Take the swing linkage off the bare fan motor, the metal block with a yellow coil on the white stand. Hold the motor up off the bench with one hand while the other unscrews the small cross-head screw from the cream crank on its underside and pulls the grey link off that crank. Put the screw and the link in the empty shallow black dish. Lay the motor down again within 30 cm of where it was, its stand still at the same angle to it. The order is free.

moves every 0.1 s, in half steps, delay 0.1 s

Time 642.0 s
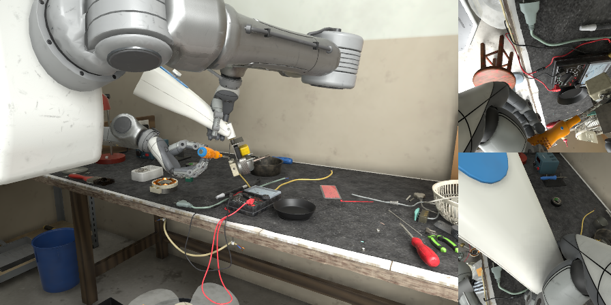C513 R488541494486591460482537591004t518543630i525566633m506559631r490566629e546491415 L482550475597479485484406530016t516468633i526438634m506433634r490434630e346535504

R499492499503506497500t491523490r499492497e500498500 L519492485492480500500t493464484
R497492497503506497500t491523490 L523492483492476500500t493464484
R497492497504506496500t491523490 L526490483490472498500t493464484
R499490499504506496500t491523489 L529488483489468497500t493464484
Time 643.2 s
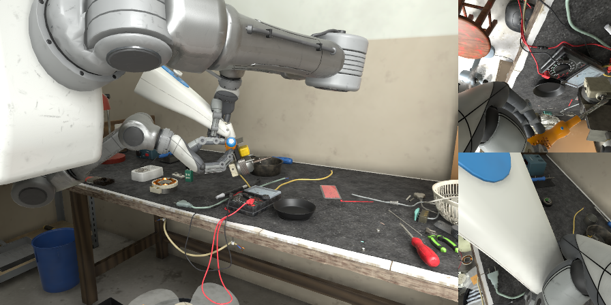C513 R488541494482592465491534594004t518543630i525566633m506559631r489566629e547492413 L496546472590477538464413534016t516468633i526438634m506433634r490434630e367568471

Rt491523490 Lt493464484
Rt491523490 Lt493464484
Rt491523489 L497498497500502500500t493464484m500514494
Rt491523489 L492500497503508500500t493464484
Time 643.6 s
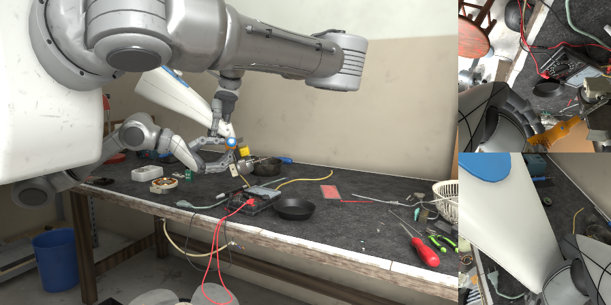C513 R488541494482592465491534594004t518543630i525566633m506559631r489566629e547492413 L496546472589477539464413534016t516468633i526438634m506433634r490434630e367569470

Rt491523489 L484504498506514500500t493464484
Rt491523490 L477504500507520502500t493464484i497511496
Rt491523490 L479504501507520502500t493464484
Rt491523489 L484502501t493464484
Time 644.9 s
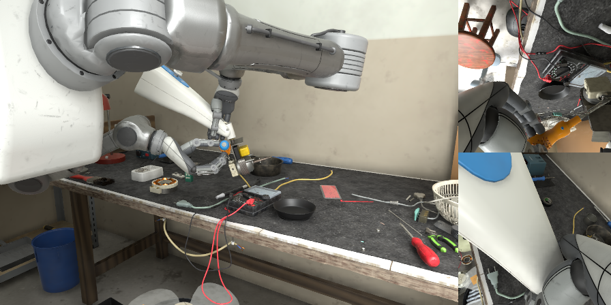C513 R488541494482592465491534594004t518543630i525566633m506559631r489566629e547492413 L493547471594477526468411534016t516467633i525438635m508433635r490434631e360562480

Rt491523489r500493498 L507488496497492500500t493462483
Rt491524489 L499488496t493462483
Rt491523489 L490488498500504500500t493462483
R499492499500498497500t491523489 L482490498504512501500t493462483
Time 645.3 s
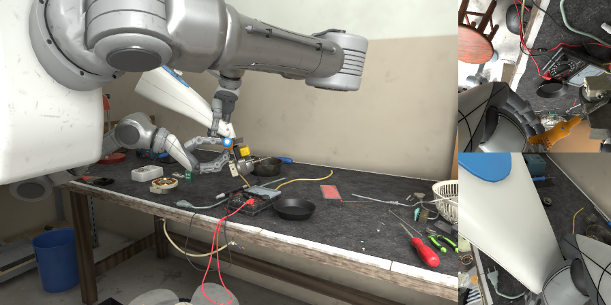C513 R488541494482592465491534594004t518543630i525566633m506559631r489566629e547492413 L494545471592477531467412534016t516467633i525438635m508433635r490434631e363565476

R499492499499496496500t491523489 L477492500508520503500t493462483
R500490500499492496500t491523490 L473498501510526502500t493462483e459436576
R500490500499490496500t491523490 L467504507511530503500t493462483
R500492497499490496500t491523489 L465508509511534503500t493462483
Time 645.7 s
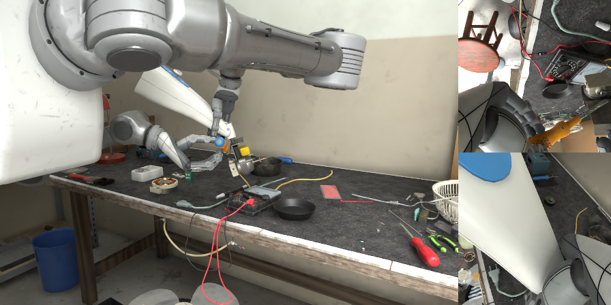C513 R488540494483591463489536593004t518543630i525566633m506559631r489566629e547492414 L490545471596478519472410534016t516467633i525438635m508433635r490434631e357558486

R500492497499490496500t491524489 L464508512511536503500t493462483
R500492497499490496500t491523489 L466506514513536502500t493462483
R500490497500492497500t491523489 L467506518513534502500t493462484
R501490499500492497500t491523490 L470506524514532503500t493462484i498514495
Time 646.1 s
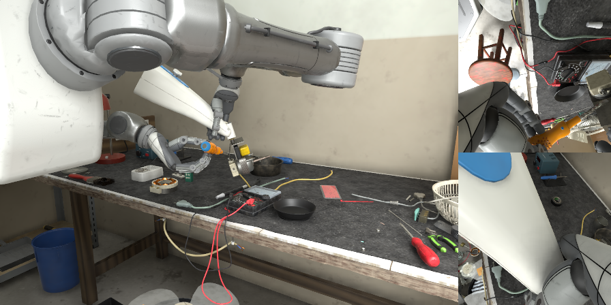C513 R488540494487590459481538590004t518543630i525566633m506559631r489566629e546491415 L482547472597480490484407532016t516467633i525438635m508433635r490434631e348538502

R501490499499490496500t491523490 L474506525514532503500t493462483
R500492497499490496500t491523489 L474506522513534502500t493462483
R500492497499490496500t491523489 L474504522510534502500t493462483
R500492497500492497500t491523489 L477504522510534502500t493462483
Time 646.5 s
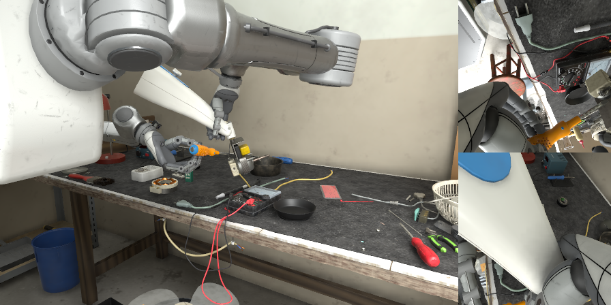C513 R489540494490590457476540589004t518543630i525566633m506559631r489566629e545490416 L477549476594484469492404527016t516467634i525438636m508433635r490434631e343529506

R501490499500490497500t491523490 L480502525513534502500t493462483
R501492499500492497500t491523490 L483502528513534502500t493462483
Rt491523490 L485502528513534502500t493462483
Rt491523489 L487502527513532502500t493462483
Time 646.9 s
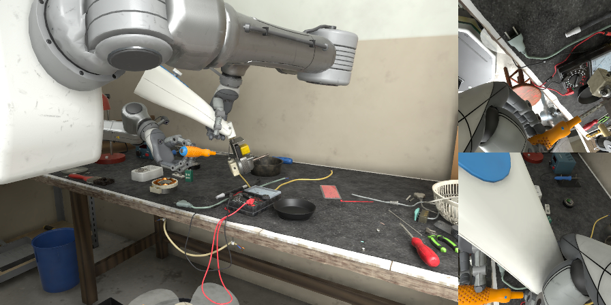C513 R489540493493589454470542586004t518543630i525566633m506559631r489566629e544490417 L472550482582489444500402520016t516467634i525438636m509433635r490434631e344529507

Rt491524489 L488500522510528502500t493462483
Rt491523489 L491498517507520502500t493462483m497517492
Rt491523490 L496498507504510501500t493462483
Rt491523490 Lt493462483
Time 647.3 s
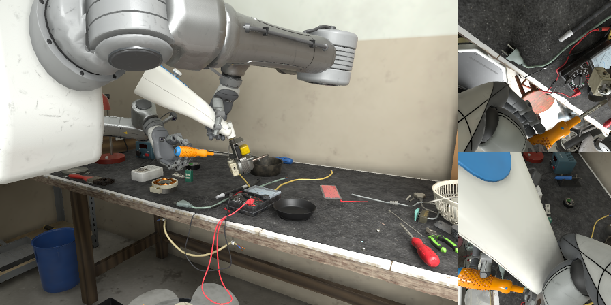C513 R489540494493589454471542586004t518543630i525566633m506559631r489566629e544490417 L469551486571494430504401513016t516467634i525437636m507433635r490434631e348527509

Rt491523490 Lt493462483i498514494
Rt491523489 Lt493462483m500517492
Rt491523489 L497496494t493462483
Rt491523489 L492494491t493462483
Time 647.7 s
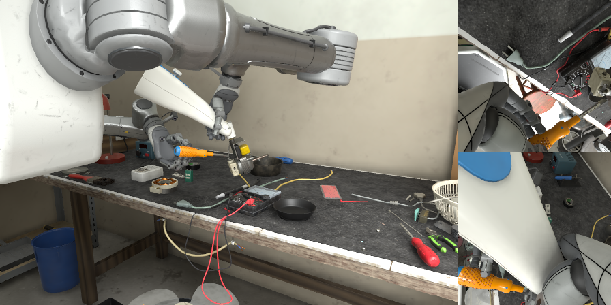C513 R489540493493589454471542586004t518543630i525566633m506559631r489566629e544490417 L469551486571494429505401513016t516467634i526438635m507433635r490434630e349526509

Rt491523490 L485492490501502501500t493462483
Rt491523490 L480494488503502503500t493462483i497513495
R500492497t491523490 L486502494507506507500t493462483
R503492497t491523489 L497512503513510516500t493462483
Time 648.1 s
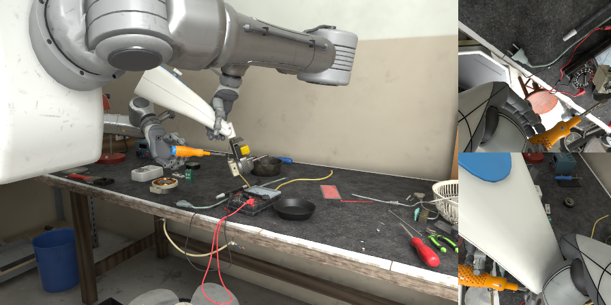C513 R489540493493589454471542586004t518543630i525566633m506559631r489566629e544490417 L467550485570495429506401512016t516467634i526438635m507433635r490434631e347525509

R511492492t491523489 L508522511518514521500t493462483
R526490486t491523489 L511528514521514524500t493462483i498514494r499505498
R541490477t491523490 L505528514524514527500t493462483
R554488467t491523490 L498524513527514527500t493462483
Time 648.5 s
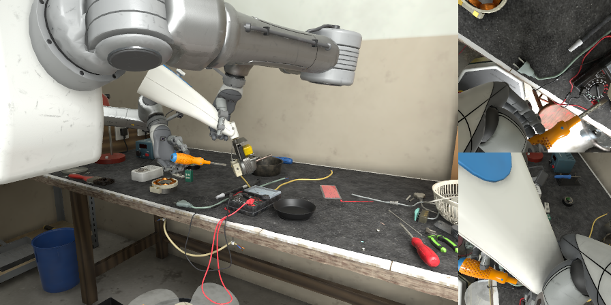C513 R492540492493589454471542586003t518543630i525566633m506559631r489566629e546490416 L467557487562515423521402498016t516467634i525438635m507433635r489434631e353519514

R563488461t491523490 L494522514529512527500t493462483
R567488460t491523489 L491520517531510526500t493462483i497513495
R567488463t491523489 L491520517532510524500t493462483
R567488463t491523489e522490456 L491520520532510524500t493462483i498514495
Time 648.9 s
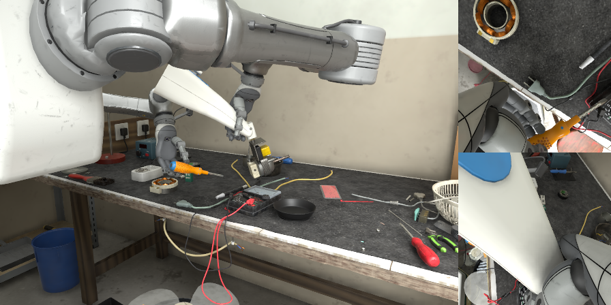C513 R505539484492589455471541586004t518543630i525566633m506559631r489566629e552489406 L465563491551541424538410477016t516467634i525437635m507433635r489434630e362510518

R567488463t491523490e522484454 L494520523532508522500t493462483
R567490463t491523490e519486456 L495518524534506520500t493462483
R567488463t491523490e516492459 L495516524537504517500t493462483
R566486464t491523489e515492458 L497512525538504516500t493462483i497513495
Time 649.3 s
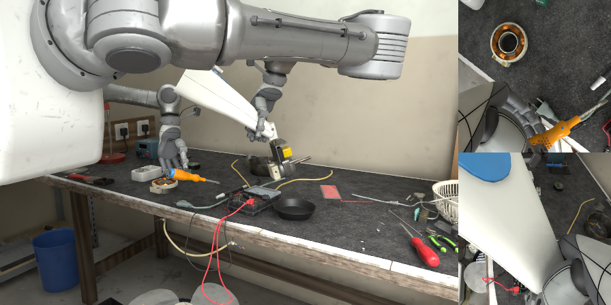C513 R518539478492589455471542586004t518543630i525566633m506559631r489566629e557487395 L464568496540562432548423458016t516467634i526438635m507433635r489434630e370503520

R563488464t491523489e512492463 L498514527538504516500t493462483e548462503
R557488467t491523490e510492468 L501512530537504515500t493462483e551466501
R544490474t491523490e506492480 L502510531538502513500t493462483i497514494
R529490483t491523490e503496489 L502506531538502510500t493462483
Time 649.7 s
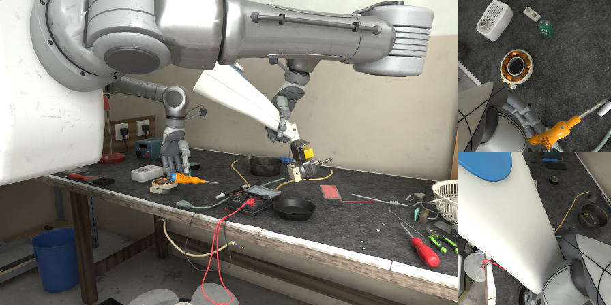C513 R532538470492589455470542586004t518543630i525566633m506559631r489566629e560486386 L464572504530583453554445437016t516467634i525437635m507433635r489434630e379495521

R514490492t491523489e501496496 L504504533539502509500t493462483
Rt491523489e499498504 L507504533539502509500t493462483
Rt491523489 L507502533541502508500t493462483
R497490500t491523490 L511496534541502505500t493462483
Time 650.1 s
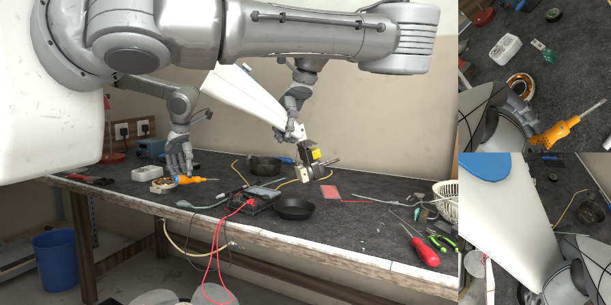C513 R536537468492589454470542586003t518543630i525566633m506559631r489566629e560485383 L465574512523595477556468424016t516467634i525437635m507433635r489434630e388490520

Rt491523490 L509498533540500503500t493462483
Rt491523490 L512494533538500502500t493462483
Rt491523489 L509500530535502502500t493462483
Rt491523489 L507512524530502502500t493462483
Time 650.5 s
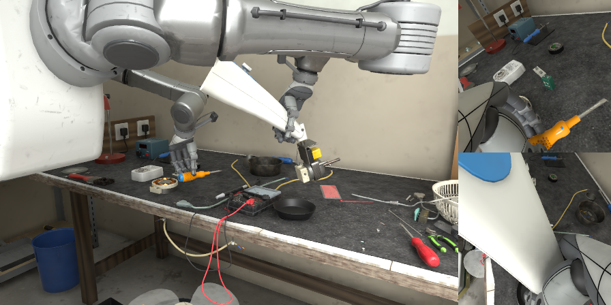C513 R536538468493589454471542586004t518543630i525566633m506559631r489566629e560485383 L468574520521598504556491418016t516467634i525437635m507433635r489434630e396486518

Rt491523490 L504528516521500502500t493462483r501504499
Rt491523490 L501544507513500499500t493462483
Rt491523490 L499546501t493462483
Rt491523489 L496540499t493462483
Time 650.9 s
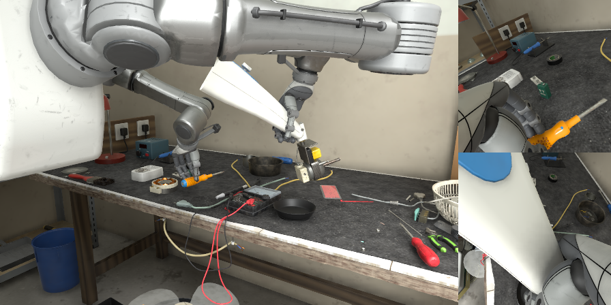C513 R536538468493589454471542586004t518543630i525566633m506559631r489566629e560485383 L469581524520597516556502417016t516467634i525437635m507433635r490434631e402490516

Rt491523489 L496530499t493462483
Rt491523490 L496520499t493462483
Rt491523490 L499512499t493462483
Rt491523490 L497508500t493462483
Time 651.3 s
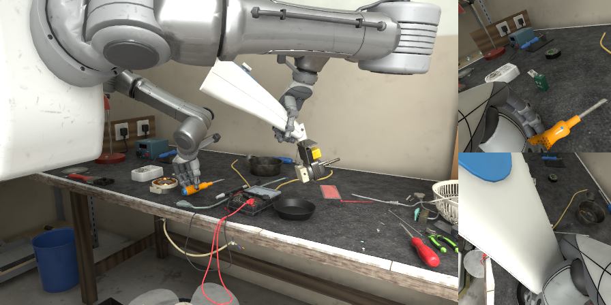C513 R536538468493589454471542586004t518543630i525566633m506559631r489566629e560485383 L469587524520597516556502417016t516467634i525437635m507433635r490434631e404494515

Rt491523489 Lt493462483
Rt491523489 Lt493462483
Rt491523490 Lt493462483
Rt491523490 Lt493462483
Rt491523490 Lt493462483
Rt491523489 Lt493462483
Rt491523489 Lt493462483
R494490503t491523490 Lt493462483m499518491
Rt491523490 Lt493462483
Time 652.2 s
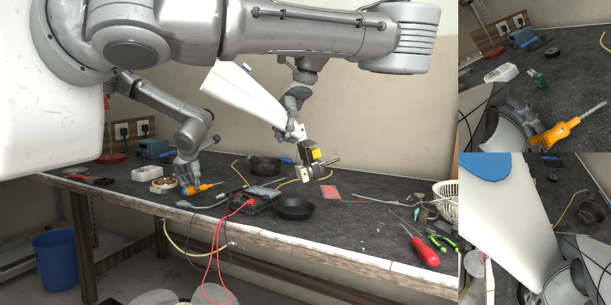C513 R536538468493589454470542586003t518543630i525566633m506559631r489566629e560485383 L469588524520597516556502417016t516467634i525437635m507433635r490434631e404495514

Rt491523490 Lt493462483
Rt491523490 Lt493462483
Rt491523489 Lt493462483
Rt491523489 L497498500t493462483
Rt491523490 Lt493462483
Rt491523490 Lt493462483
Rt491523490 L496498499t493462483
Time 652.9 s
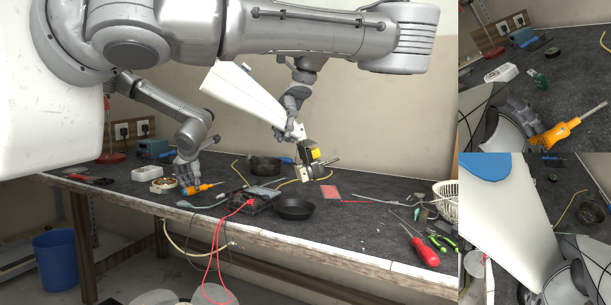C513 R535538469493589454471542586004t518543630i525566633m506559631r489566629e560485383 L469588524520597516556502417016t516467634i525438635m509433635r490434631e404495514

Rt491523489 Lt493462483
Rt491523489 L497498500t493462483
Rt491523490 Lt493462483
Rt491523490 Lt493462483
Rt491523490 Lt493462483
Rt491523490m500498500 Lt495471489i499510496m498514494r500503499
Rt491523489 Lt497490497i500504499m499505498r500501500
Rt491523489 Lt500501500i500499500m500499500r500499500
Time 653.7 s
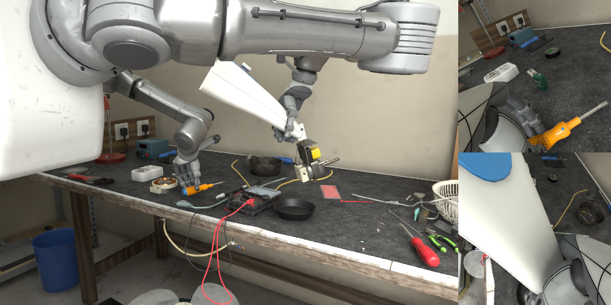C513 R535538469493589454471542586004t518543630i525566633m506559631r489566629e560485383 L469588524520597516556502417016t516468634i525438635m509433635r490434631e404495515

Rt491523490
Rt491523490 Li499499500r500499500
Rt491523490 Lt500500499i500499500m500499500r500499500
Rt491523489m500497498 Lt500502500i500497500m500497500r500497500
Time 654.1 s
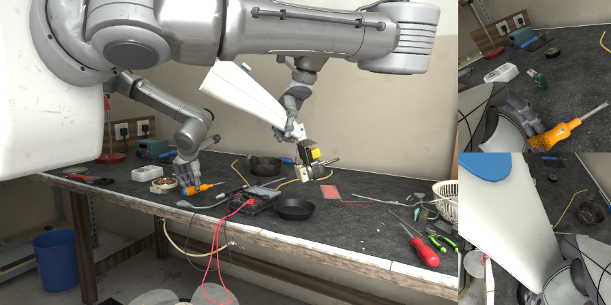C513 R535538469493589454471542586004t518543630i525566633m506559631r489566629e560485383 L469588524520597516556502417020t515470634i525437635m509432635r490433631e404495515

Rt491523489 Lt499505500i500490500m500492500r500493500
Rt491523490 Lt499508500i500486500m499490500r499490500
Rt491523490 Lt499505500i500490500m498494500
Rt491523490m500498500 Lt500502500
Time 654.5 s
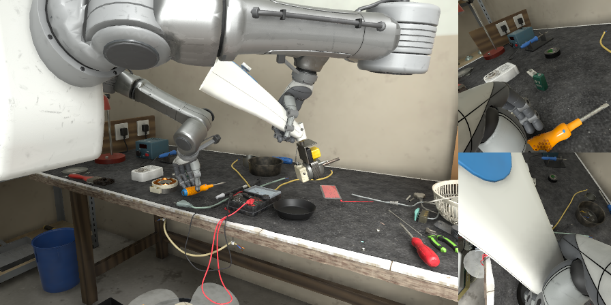C513 R535538469493589454471542586003t518543630i525566633m506558630r489566629e560485383 L469588524520597516556502417029t515474634i525430635m509426635r490428631e404495515

Rt491523490
Rt491523489 Lr500500501
Rt491523490
Rt491523490 Lt500499500
Rt491523490
Rt491523489m500497498
Rt491523489
Rt491523490
Rt491523490m500498500
Rt491523490 L494498500
Rt491523489
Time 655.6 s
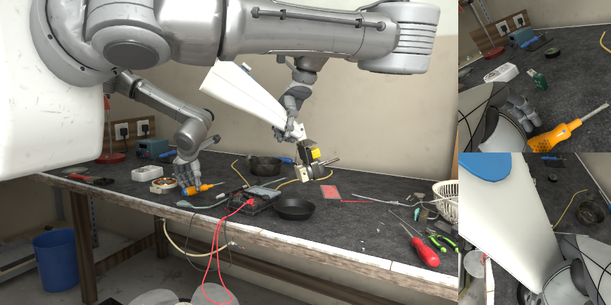C513 R535538469493589454471542586003t518543630i525566633m506558631r489566629e560485383 L469588524520597516556502417038t514476634i525423635m507422635r489422632e404495515

Rt491523490m500498499
Rt491523489
Rt491523490
Rt491523490 L499498499500500503500
Rt491523490 L500502497496498507500
Rt491523490 L501504499490498513500
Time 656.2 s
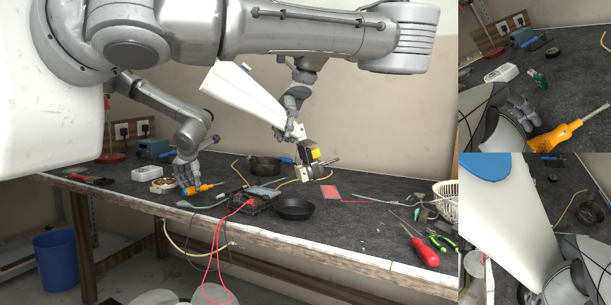C513 R535538469493589454471542586004t518543630i525566633m507559631r489566629e560485383 L469588524520597516556503417038t514476634i525423635m507422635r489422632e404495514

Rt491523490 L503504500484498518500
Rt491523490 L506504500481498521500
Rt491523490 L504504499481496518500
Rt491523490 L501504499486496514500
